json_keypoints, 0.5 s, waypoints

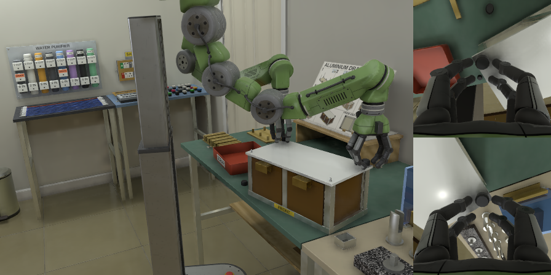R 532 -386 179, -1 0 -100, 100 2 -1, 34, tips 19 -25 147, 18 25 147, -18 21 146, -18 -21 146. L 339 -95 179, 0 0 -100, 6 -100 0, 33, tips 19 25 146, 18 -24 147, -18 -21 146, -18 20 145. Base. Camera 35 -1417 621, 3 95 -30, 100 -5 -6
{"right": {"points": [532.8, -386.0, 298.9, 505.2, -386.3, 179.1, 558.7, -385.3, 178.7], "thumb": [18.7, -24.5, 146.6], "index": [18.4, 25.0, 146.7], "middle": [-18.4, 20.5, 145.5], "ring": [-18.4, -20.9, 145.6]}, "left": {"points": [338.6, -94.6, 298.7, 340.2, -121.1, 178.7, 337.2, -68.0, 178.7], "thumb": [18.7, 25.1, 146.3], "index": [18.4, -24.1, 146.6], "middle": [-18.4, -20.7, 145.7], "ring": [-18.4, 20.5, 145.5]}, "base": [0.0, 0.0, 0.000]}

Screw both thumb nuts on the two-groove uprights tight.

{"right": {"points": [548.7, -375.9, 299.4, 537.4, -399.8, 179.5, 559.1, -352.3, 179.4], "thumb": [18.7, -24.0, 146.5], "index": [18.4, 24.1, 145.9], "middle": [-18.4, 24.0, 146.9], "ring": [-18.4, -23.5, 146.3]}, "left": {"points": [349.9, -111.3, 298.5, 373.9, -120.7, 178.4, 325.3, -100.9, 178.6], "thumb": [18.7, 23.6, 146.3], "index": [18.4, -24.5, 146.5], "middle": [-18.4, -24.1, 146.6], "ring": [-18.4, 24.7, 146.4]}, "base": [0.0, -0.2, 0.000]}
